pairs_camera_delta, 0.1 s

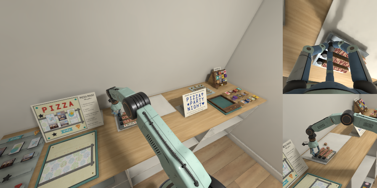R -209 183 864, 3 78 63, 94 -24 26, 16, tips 0 -12 146, 16 8 147, -15 9 146. Base. Camera 736, 0 -79 -62

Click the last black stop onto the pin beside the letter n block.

position x=+4 y=-1 z=+1 grip=-15 thumb thumb_x=+0 thumb_y=+6 thumb_z=-3 index index_x=-7 index_y=-5 index_z=-4 middle middle_x=+7 middle_y=-5 middle_z=-4
